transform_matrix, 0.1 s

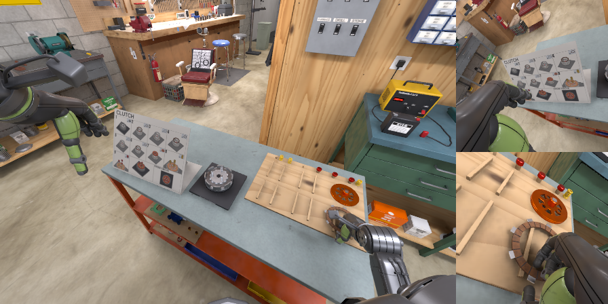R 272 -472 13, 6 9 -99, 65 -76 -3, 16, tips 17 25 106, 17 69 108, 7 44 74, -10 40 66, -21 39 59. L 424 193 427, 0 0 -100, -100 0 0, 96, tips 15 12 123, 21 -106 124, 4 -106 125, -13 -107 122, -28 -104 102. Base. Camera 102 -19 657, 72 -16 -67, -22 -97 0
right matrix: 0.760 0.647 0.059 0.272 0.641 -0.762 0.095 -0.472 0.106 -0.034 -0.994 0.013; gripper: 0.016; thumb: 0.017 0.025 0.106; index: 0.017 0.069 0.108; middle: 0.007 0.044 0.074; ring: -0.010 0.040 0.066; little: -0.021 0.039 0.059
left matrix: 0.000 -1.000 -0.004 0.424 -1.000 0.000 -0.004 0.193 0.004 0.004 -1.000 0.427; gripper: 0.096; thumb: 0.015 0.012 0.123; index: 0.021 -0.106 0.124; middle: 0.004 -0.106 0.125; ring: -0.013 -0.107 0.122; little: -0.028 -0.104 0.102
base: 0.000 0.000 0.000

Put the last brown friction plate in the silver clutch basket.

right gripper: 0.012; thumb: 0.018 0.030 0.106; index: 0.018 0.064 0.108
left matrix: 0.000 -1.000 -0.004 0.424 -1.000 0.000 -0.005 0.193 0.005 0.004 -1.000 0.427
